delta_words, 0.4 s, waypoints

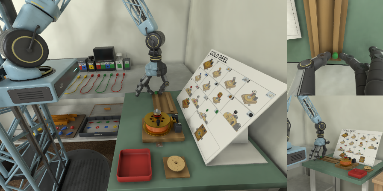R 56 389 771, 1 100 0, -100 1 -3, 24, tips 0 -25 176, 30 108 170, 0 22 178, -30 107 170. Camera 420, -2 47 88, 100 4 0

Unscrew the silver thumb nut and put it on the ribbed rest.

R up 28 open 1t500499500i500516489m500500500r500516488
